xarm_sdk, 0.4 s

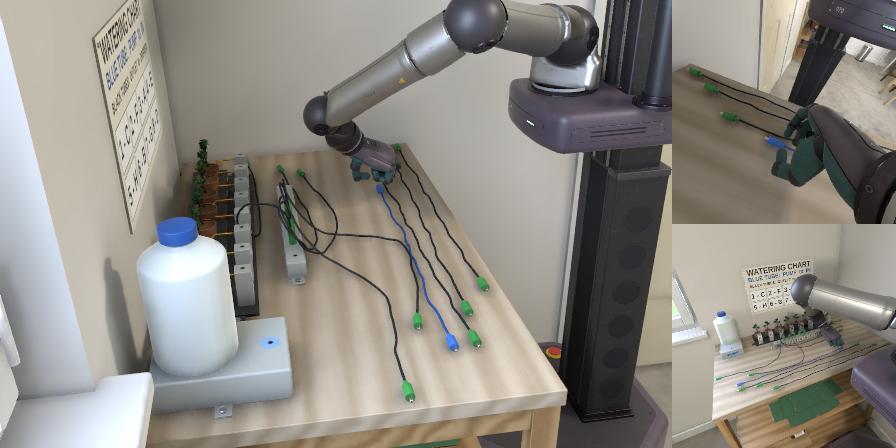R 447 -44 896, 0 -39 -92, -100 0 0, 11, tips 18 28 106, 18 65 108, 6 43 74, -10 40 66, -21 39 60. Base. Camera 682 1354 1493, -9 -89 -44, -99 13 -5
arm.set_servo_cartesian([447.1, -44.0, 895.6, 179.8, -22.7, -89.7])
arm.set_gripper_position(97)
arm.move_thumb(17.5, 28.4, 106.1)
arm.move_index(17.7, 65.4, 108.1)
arm.move_middle(6.1, 43.4, 73.8)
arm.move_ring(-9.9, 40.3, 65.7)
arm.move_little(-21.4, 38.9, 59.7)
base.move(0.0, 0.0, 0.0)

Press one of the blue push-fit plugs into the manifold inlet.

arm.set_servo_cartesian([433.6, -54.6, 867.6, 179.8, -22.7, -89.8])
arm.set_gripper_position(59)
arm.move_thumb(17.6, 33.4, 106.1)
arm.move_index(17.7, 60.4, 108.1)
arm.move_middle(6.1, 43.4, 74.0)
arm.move_ring(-9.9, 40.3, 65.2)
arm.move_little(-20.9, 38.9, 59.2)
base.move(0.1, 0.0, 0.0)
